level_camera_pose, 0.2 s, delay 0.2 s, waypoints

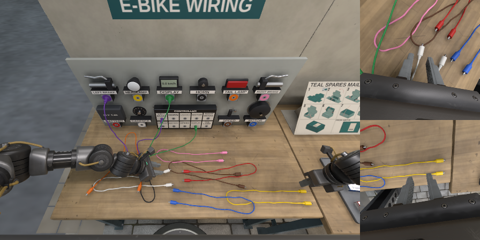R 490 641 198, -1 99 10, 99 0 10, 28. L -97 736 292, 54 81 23, 39 0 -92, 28. Base. Head 0 52. Camera 1595, 0 78 62, 100 0 0
R622660300499599510599500510028 L476684323554581523539500408028 B500500500 E500500

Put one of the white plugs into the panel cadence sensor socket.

R622660300499599510600500509028 L476685323554581523539500408028
